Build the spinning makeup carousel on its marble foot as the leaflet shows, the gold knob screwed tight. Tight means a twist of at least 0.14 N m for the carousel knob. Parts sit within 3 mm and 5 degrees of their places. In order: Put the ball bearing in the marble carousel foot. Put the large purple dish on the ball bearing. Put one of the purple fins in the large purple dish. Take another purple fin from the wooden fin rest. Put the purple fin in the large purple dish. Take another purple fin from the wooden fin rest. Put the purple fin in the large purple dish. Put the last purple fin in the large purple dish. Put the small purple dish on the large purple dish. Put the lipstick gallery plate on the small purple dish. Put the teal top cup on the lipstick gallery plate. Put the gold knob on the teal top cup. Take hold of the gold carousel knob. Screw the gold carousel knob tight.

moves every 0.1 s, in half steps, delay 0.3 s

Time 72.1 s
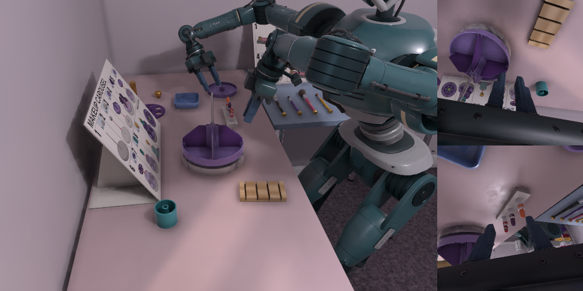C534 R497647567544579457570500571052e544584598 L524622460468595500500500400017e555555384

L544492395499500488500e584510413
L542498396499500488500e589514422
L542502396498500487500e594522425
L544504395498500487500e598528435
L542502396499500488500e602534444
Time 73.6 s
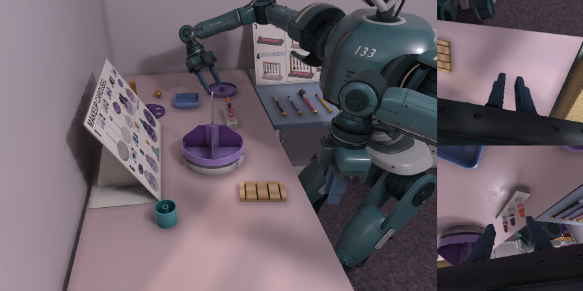C534 R497647567544579457570500571052e544584598 L558618376497600500501501400017e628575344

hold
hold
hold
B500499500
B499497500
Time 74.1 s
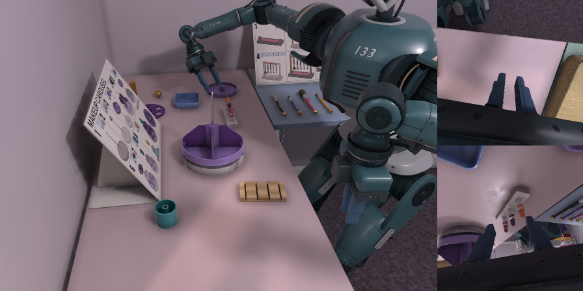C534 R497647567544579457570500571052e544584598 L561618369499600500501500400017e631577344

B498495499
B498493499
B498492500
B498491500
B498491499
B498491499
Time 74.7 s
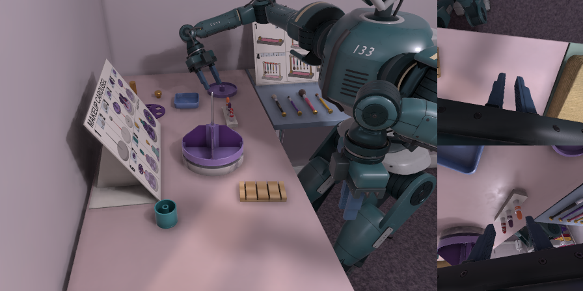C534 R496647570544579457570500571052e544584601 L561618372500600500501500400017e631577347

B498492500
B498493500
B498495499
hold
hold
